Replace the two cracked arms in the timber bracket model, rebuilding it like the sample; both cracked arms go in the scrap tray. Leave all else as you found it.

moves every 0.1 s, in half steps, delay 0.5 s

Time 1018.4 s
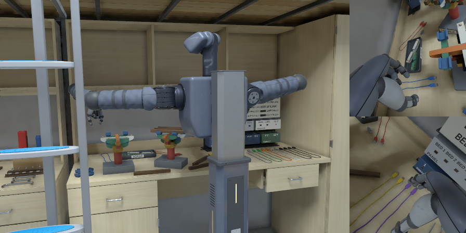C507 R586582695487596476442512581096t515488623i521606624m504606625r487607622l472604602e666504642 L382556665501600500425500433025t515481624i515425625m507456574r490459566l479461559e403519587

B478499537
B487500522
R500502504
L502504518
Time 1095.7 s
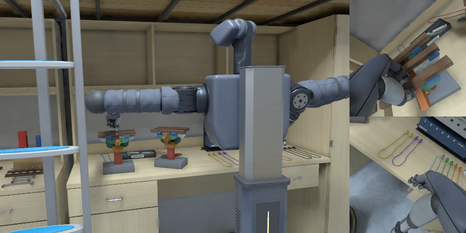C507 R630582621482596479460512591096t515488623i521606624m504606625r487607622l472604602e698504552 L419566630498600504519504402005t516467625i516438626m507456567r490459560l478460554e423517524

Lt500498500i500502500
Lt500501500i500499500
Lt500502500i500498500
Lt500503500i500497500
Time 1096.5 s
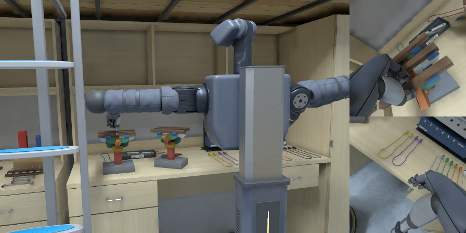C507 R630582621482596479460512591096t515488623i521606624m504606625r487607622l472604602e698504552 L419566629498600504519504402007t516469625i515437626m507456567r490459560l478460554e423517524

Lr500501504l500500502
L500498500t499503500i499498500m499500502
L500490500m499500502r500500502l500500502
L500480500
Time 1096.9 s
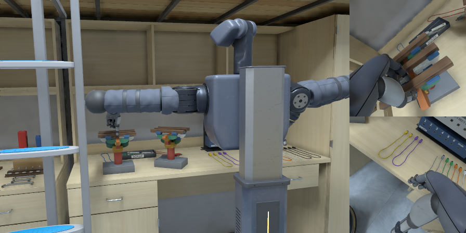C507 R630582621482596479460512591096t515488623i521606624m504606625r487607622l472604602e698504552 L419566629498600504519504402012t516472625i515433626m507457568r490459561l478460555e423517524

L500470500m500500502r500500501
L504462498t500502500i500498500m500499502l501500501
L518454494t500510499i500490499l501501501
L536450485t500519500i500482500
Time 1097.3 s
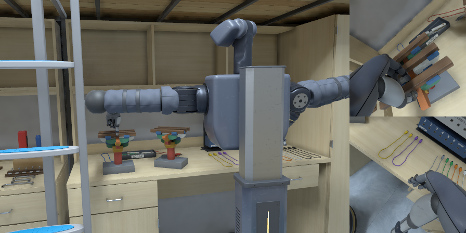C507 R630582621482596479460512591096t515488623i521606624m504606625r487607622l472604602e698504552 L419565629498600504519504402015t515474625i515432626m506457572r490460565l478460557e423517524

L561454473t500525500i500476500
L585462464t500523500i500478500
L597468461t500521498i501481498
L597470461
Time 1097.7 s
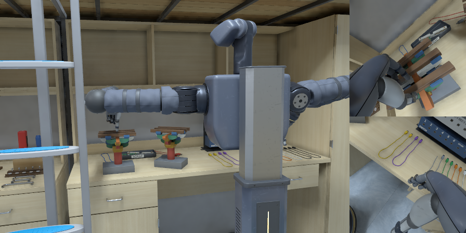C507 R630582621482596479460512591096t515488623i521606624m504606625r487607622l472604602e698504552 L421557629498600504519504402020t515477625i515428626m506457574r490460566l479460559e423517523

L586474465
L570478472
L548484480
L530492489
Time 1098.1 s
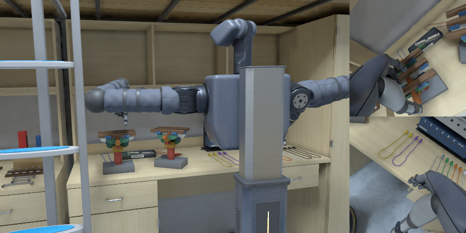C507 R630582621482596479460512591096t515488623i521606624m504606625r487607622l472604602e698504552 L437548622498600504519504402062t515506625i515400625m506457574r490460566l479461559e423516519

L514496496
hold
hold
hold
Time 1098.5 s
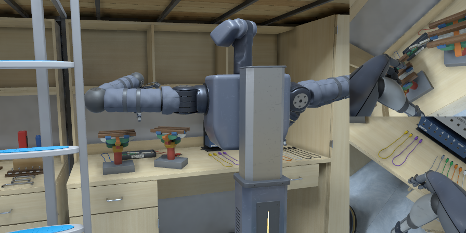C507 R630582621482596479460512591096t515488623i521606624m504606625r487607622l472604602e698504552 L452544616498600504519504402071t515512623i516396624m506457574r490460566l479461559e423516519

hold
hold
hold
hold
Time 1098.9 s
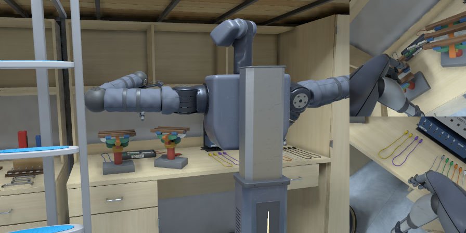C507 R630582621482596479460512591096t515488623i521606624m504606625r487607622l472604602e698504552 L454543615498600504519504402071t515512623i516396624m506457574r490460566l479461559e423515520

hold
hold
hold
hold
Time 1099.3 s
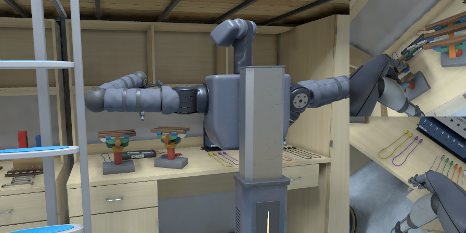C507 R630582621482596479460512591096t515488623i521606624m504606625r487607622l472604602e698504552 L454543615498600504519504402071t515512623i516396624m506457574r490460566l479461559e423515520

hold
hold
hold
hold
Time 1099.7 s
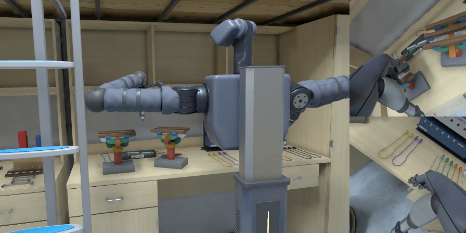C507 R630582621482596479460512591096t515488623i521606624m504606625r487607622l472604602e698504552 L454543615498600504519504402071t515512623i516396624m506457574r490460566l479461559e423515520

done
